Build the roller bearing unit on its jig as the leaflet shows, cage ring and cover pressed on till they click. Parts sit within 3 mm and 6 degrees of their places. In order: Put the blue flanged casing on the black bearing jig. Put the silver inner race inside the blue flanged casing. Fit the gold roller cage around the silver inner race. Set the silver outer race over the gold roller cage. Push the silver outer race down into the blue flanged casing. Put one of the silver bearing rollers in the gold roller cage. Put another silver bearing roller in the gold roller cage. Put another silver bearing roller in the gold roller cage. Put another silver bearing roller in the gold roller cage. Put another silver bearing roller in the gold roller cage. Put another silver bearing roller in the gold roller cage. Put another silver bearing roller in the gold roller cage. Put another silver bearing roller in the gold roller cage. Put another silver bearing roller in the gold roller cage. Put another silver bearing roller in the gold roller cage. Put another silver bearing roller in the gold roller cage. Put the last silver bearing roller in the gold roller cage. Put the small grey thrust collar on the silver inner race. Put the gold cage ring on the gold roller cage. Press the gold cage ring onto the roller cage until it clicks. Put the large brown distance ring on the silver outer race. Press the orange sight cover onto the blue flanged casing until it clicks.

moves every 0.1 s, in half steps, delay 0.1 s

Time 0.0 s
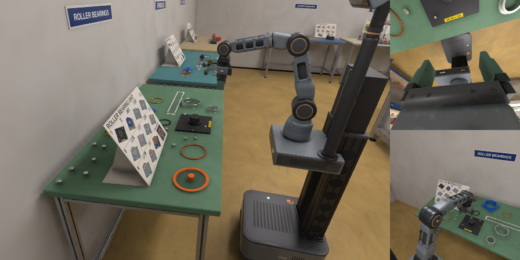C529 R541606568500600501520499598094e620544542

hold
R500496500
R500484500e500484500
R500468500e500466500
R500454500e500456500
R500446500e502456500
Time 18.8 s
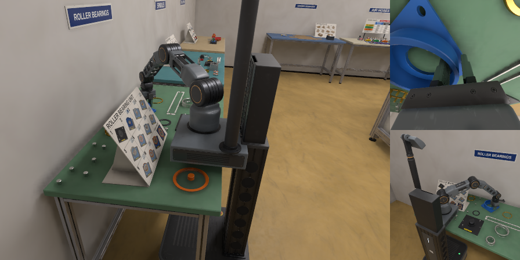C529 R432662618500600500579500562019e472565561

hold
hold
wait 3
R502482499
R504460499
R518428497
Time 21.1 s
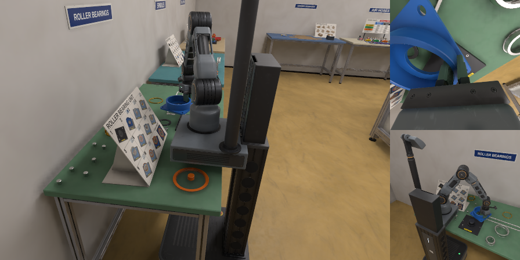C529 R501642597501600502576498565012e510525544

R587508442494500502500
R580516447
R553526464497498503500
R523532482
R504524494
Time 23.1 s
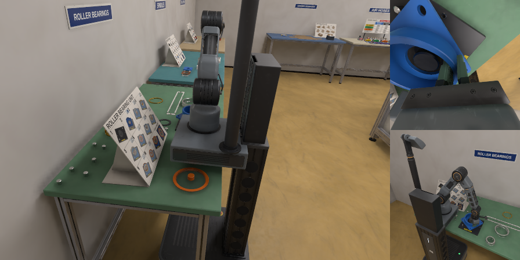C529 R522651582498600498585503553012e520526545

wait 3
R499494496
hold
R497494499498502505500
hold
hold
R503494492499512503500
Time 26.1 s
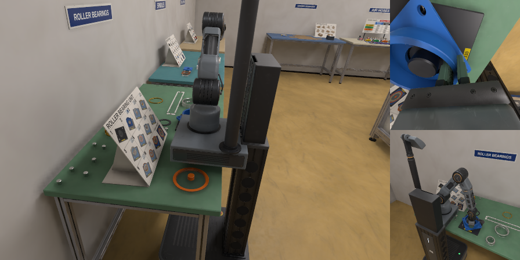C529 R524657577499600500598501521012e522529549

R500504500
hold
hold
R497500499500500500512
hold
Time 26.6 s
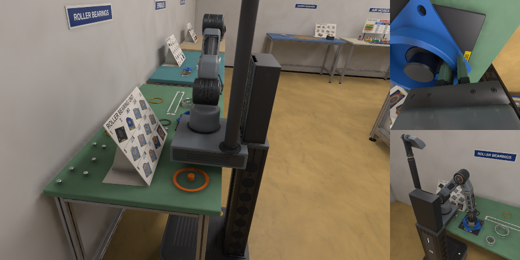C529 R525659577499600500598501521012e522529550

hold
hold
hold
hold
R500490500
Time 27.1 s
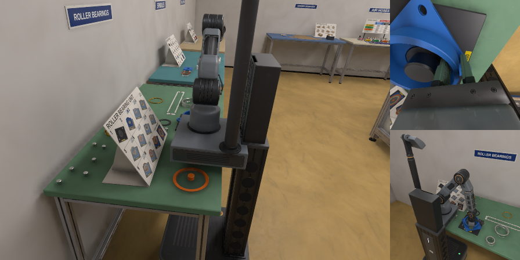C529 R524659577499600500598501521024e522529550

R500472500
R503450507500498500500
R509436522500494500500
R517438547500492500500
R528456577499490498500
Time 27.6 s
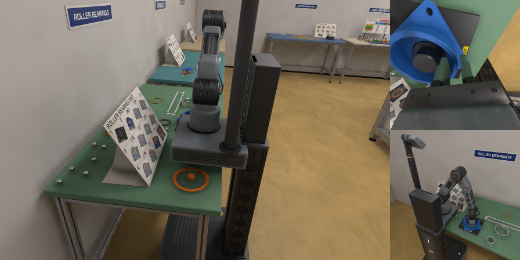C529 R526648580499600500597501524024e521523541

R535476598499490498540
R538490607500492500540
R540502607500492500540
R539514605500492500540
R535532594502490499540
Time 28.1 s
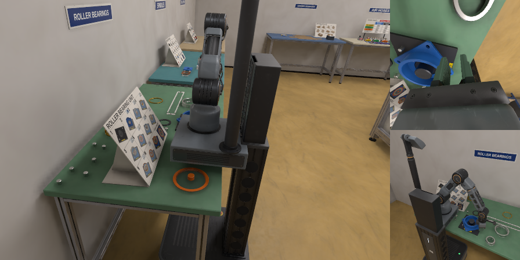C529 R535644606499600499595501532033e526533553

R529554579502490499540
R519558553502490499540
R509550529502492499539
R502530510
R500516500
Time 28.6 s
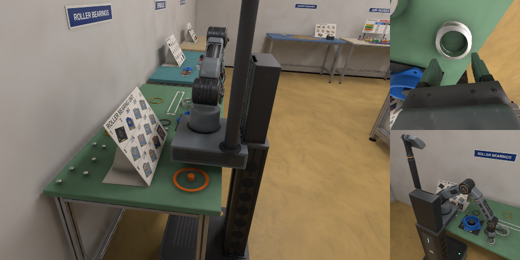C529 R541656621499600500592501539064e529546564

hold
R500502500
R500500500
hold
hold
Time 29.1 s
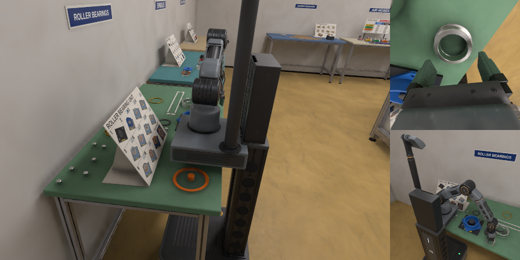C529 R541657621500600500592500539094e529546564

hold
R496508510
R490518519
R489528521499500498500
R492532518499500498496
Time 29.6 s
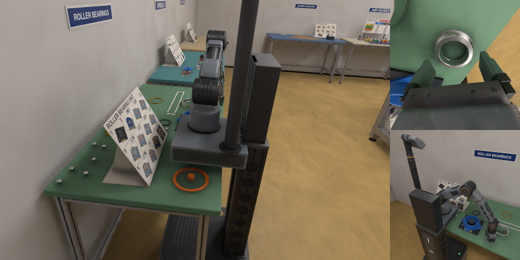C529 R539660624500600500592500539094e528550567

R496530510
R499524503
R500514500
hold
hold
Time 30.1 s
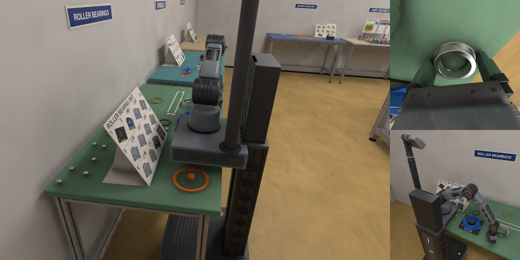C529 R539666625500600500592500539090e528554569

R500500500500500500474
hold
hold
hold
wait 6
R500480500
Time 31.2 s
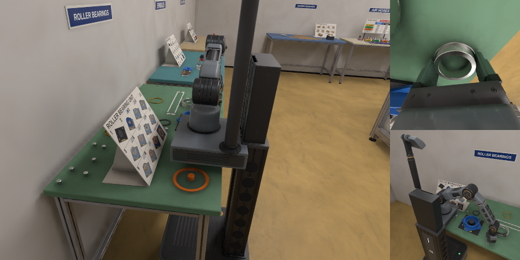C529 R539666625500600500592500539077e528554569

R496456495
R485430478
R473418455
R461426434
R450446417
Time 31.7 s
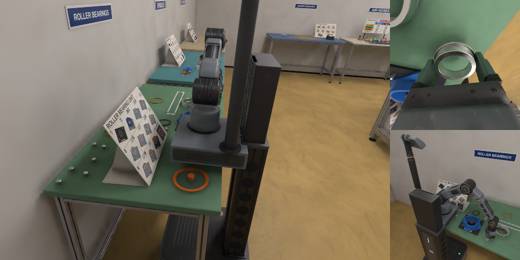C529 R535651619500600500592499539077e525539559

R445470405
R444482402
R443492400
R441498401
R441502401
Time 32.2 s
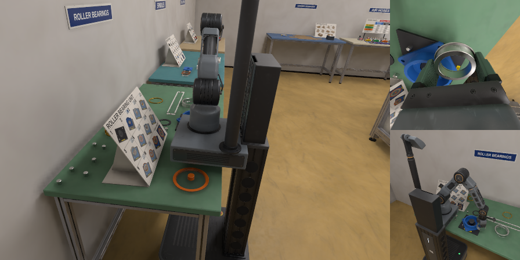C529 R520646594500600500592499539077e517526545

R445504405
R454508421
R466512442
R480512467
R492508486
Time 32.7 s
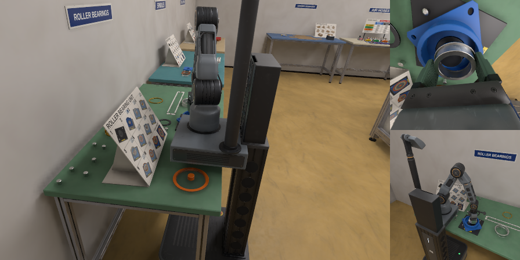C529 R509648574500600500592500539077e512522539

R499504496
hold
hold
hold
hold
R497506499
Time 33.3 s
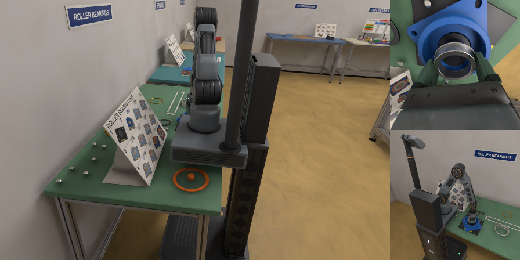C529 R508650573500600500592500539077e512522540

R496514500
R496520500
R498522501
R500526500
R500532500
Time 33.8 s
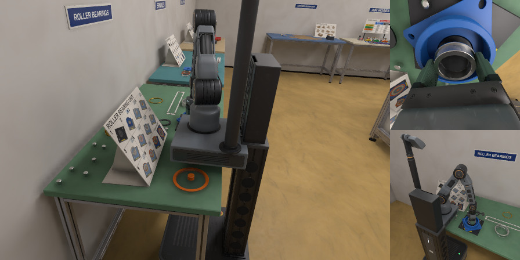C529 R508655573500600500592500539077e511526545

R500530500
R499524498
R499512498
hold
hold
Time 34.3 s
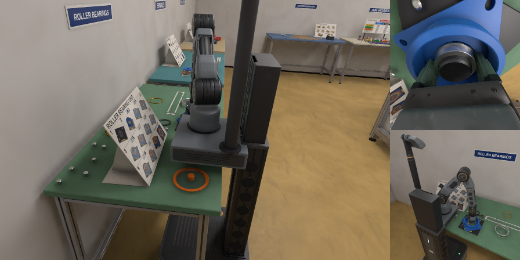C529 R508661573500600500592500539077e510530550

R500500500500500500510
R500500500500500500507
hold
hold
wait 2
R500490500
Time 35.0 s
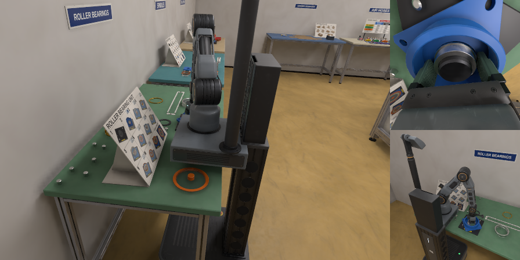C529 R507661573500600500592500539084e510530550

R500474500
R498454501500496500500
R493438503500492500500
R471436509500486500500
R437446521500478500500
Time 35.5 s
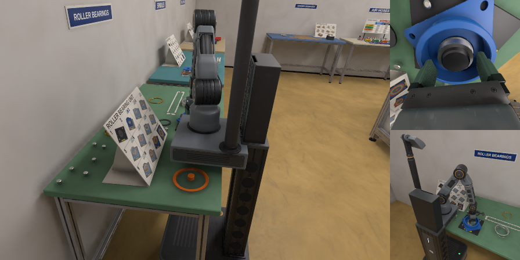C529 R506650574500600500590500543084e510522539

R410464529500476500462
R399482533500480500500
R397494534498482501500
R396500535498480501500
R395502533500478500500
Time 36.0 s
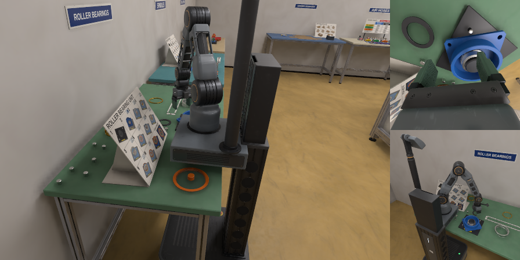C529 R482643581501600500580500559076e499524539

R395502533501480502500
R395502533501480502500
R396504535498480501500
R395502533500480500500
R395502529501482502500
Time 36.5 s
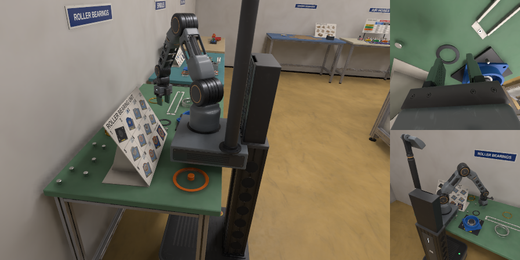C529 R452643591501600500567499575046e485533544

R393502523501480502500
R391502517501478502500
R392502508501476502500
R393502495501474502500
R398502476500472500500
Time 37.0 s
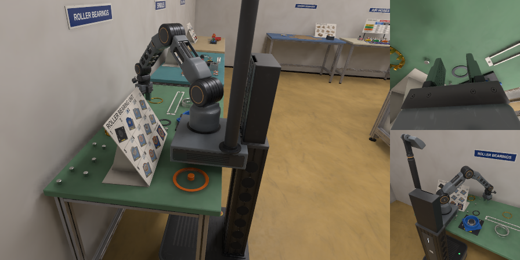C529 R426643595500600500552500585046e471544546

R407502455500468500500
R423500431499466503500
R446500412499466503500
R468498398501470502500
R484500394500474500500
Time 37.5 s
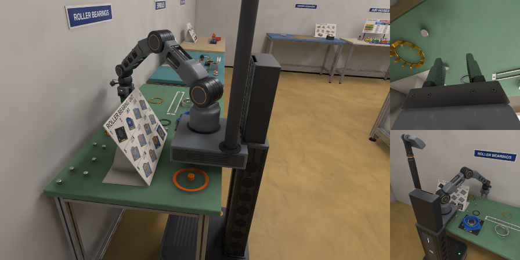C529 R406643578500600500525500597046e463545537

R492502393500478500500
R494506393500480500500
R494520397500480500500
R495540405498476501500
R498552430498476501500
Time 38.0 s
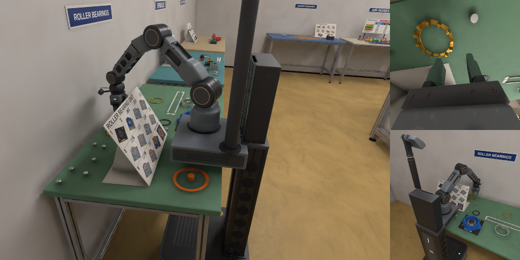C529 R404646550500600501504499600046e460541524

R499554460500482500500
R500542483500488500500
R500526496
R500510500498496501500
hold
